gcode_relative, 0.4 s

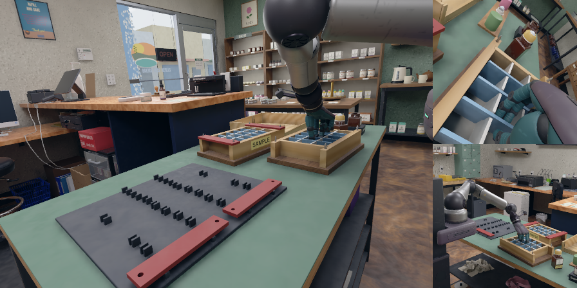R 432 -218 64, 1 -1 -100, -15 -99 1, 14, tips 15 32 124, 24 62 126, 7 61 125, -10 41 64, -21 38 59. Base. Camera 178 621 291, 62 -74 -26, -78 -63 -8

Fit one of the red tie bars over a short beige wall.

G91 G1 X0.2 Y5.7 Z37.8 A0.0 B0.0 C1.0 S53.7
M100 (thumb) -0.1 -19.4 -0.1
M100 (index) -0.5 19.1 0.0
M100 (middle) 0.0 20.5 -0.3
M100 (ring) -0.2 -0.1 2.2
